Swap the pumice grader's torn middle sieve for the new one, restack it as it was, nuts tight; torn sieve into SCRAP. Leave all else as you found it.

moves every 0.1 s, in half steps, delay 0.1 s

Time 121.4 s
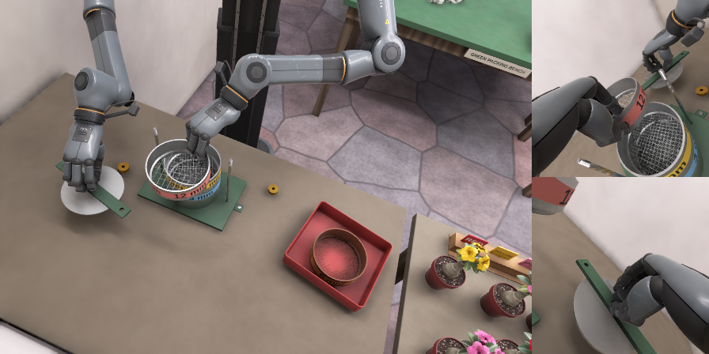C555 R430686364497594467493467406020t518531623i525565625m506569624r486561621e412630488 L489665381484597482564524573000t517466623i524451624m506453623r487448620e597626437

Rt505534485 L529500569
L518500542
L509500521
hold
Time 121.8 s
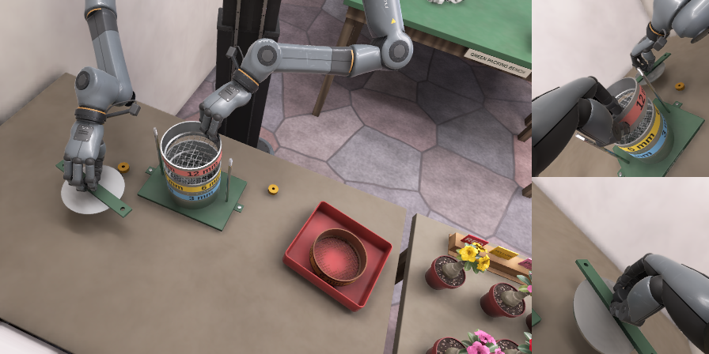C555 R430686364497594467494466406021t517530623i525565625m506570624r486561621e412630488 L495665394484597482565524572000t517466623i524451624m506453623r487448620e605628445

hold
hold
hold
hold
L502506499
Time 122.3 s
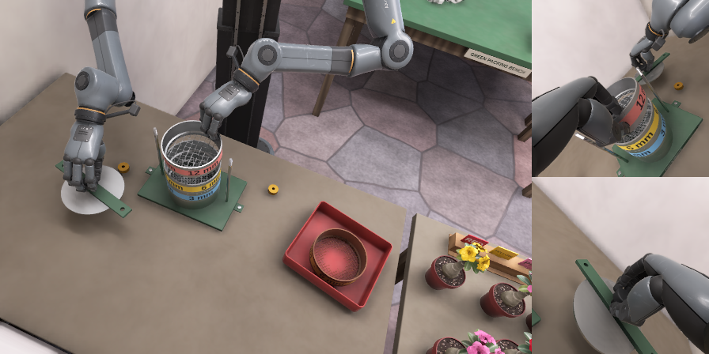C555 R430686364497594467493467406021t517530623i525565625m506570624r486561621e412630488 L495665394484597482565524572000t517466623i524451624m506452623r487448620e605628445

L505516496
L504518499
L503514500
L500510503
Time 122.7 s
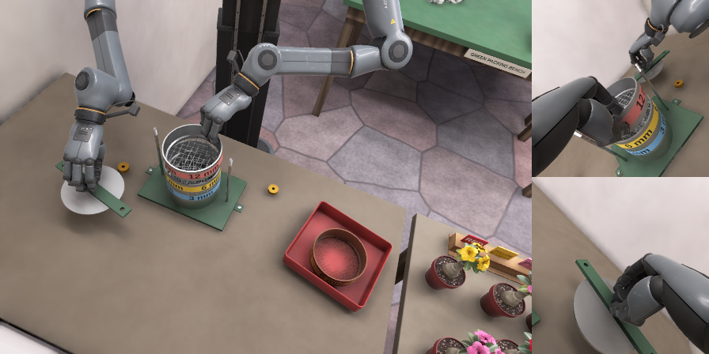C555 R430686364497594467493467406021t517530623i525565625m506570624r486561621e412630488 L495668393484597482565524572000t517466623i524451624m506453623r487448620e605629446

L498508501
L499506498
L498504497497500502500
L499504498494500505500
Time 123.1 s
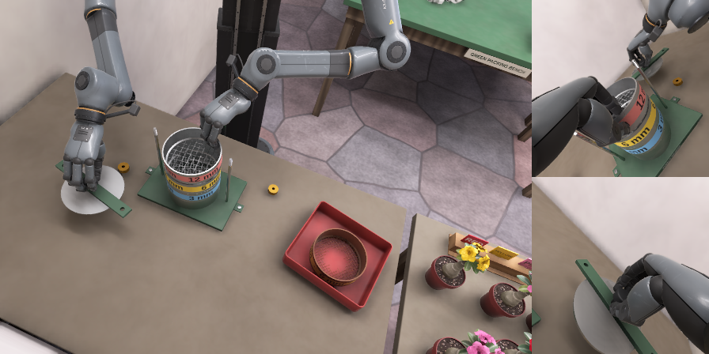C555 R430686364497594467493467406021t517530623i525565625m506570624r486561621e412630488 L495671393484597483565524572000t517466623i524451624m506452623r487448620e604630447

L501504502494500505500
L502506503494500505500
L502508503494500505500
L504504502495500504500
